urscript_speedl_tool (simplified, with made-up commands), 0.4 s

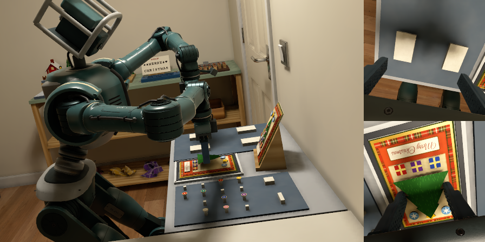R 3 492 1174, -1 100 1, 0 -1 100, 58. L -11 413 1408, -1 100 0, 0 0 -100, 110. Base. Camera 535, -4 30 95, 99 15 0

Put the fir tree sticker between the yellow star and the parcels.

right: speedl(in_tool([-0.001, 0.001, 0.008, 0.00, 0.00, 0.00]), a=5)
right: rq_move(132)
left: speedl(in_tool([0.000, 0.000, 0.000, 0.00, 0.00, 0.00]), a=5)
left: rq_move(1)
set_base([0.000, 0.000, 0.000])
